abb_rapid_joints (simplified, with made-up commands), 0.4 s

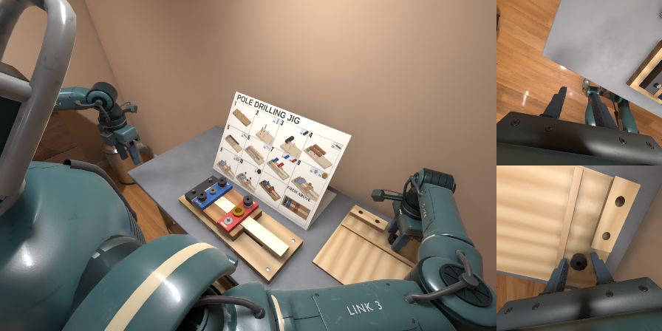R joints 74 54 -83 55 -94 80 76, 535 -487 31, 0 0 -100, 97 25 0, 43. L joints 99 73 -99 123 -88 88 -130, 364 305 142, -1 0 -100, 1 -100 0, 47. Torso joints 412. Base. Camera 35 -318 618, 65 37 -66, 48 -88 -2
T_ROB_R: MoveAbsJ [73.9,54.4,-82.9,54.8,-93.9,79.7,75.7], v10, fine, tool0;
T_ROB_R: g_MoveTo 42.8;
T_ROB_L: MoveAbsJ [99.1,73.5,-99.4,123.5,-88.0,88.4,-129.8], v10, fine, tool0;
T_ROB_L: g_MoveTo 46.6;
Set_torso [411.6];
Set_base [0.0,0.0,0.0];

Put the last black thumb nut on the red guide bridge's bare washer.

T_ROB_R: MoveAbsJ [73.9,54.4,-82.9,54.9,-93.9,79.7,75.8], v10, fine, tool0;
T_ROB_R: g_MoveTo 0.3;
Set_base [0.0,-0.1,0.0];
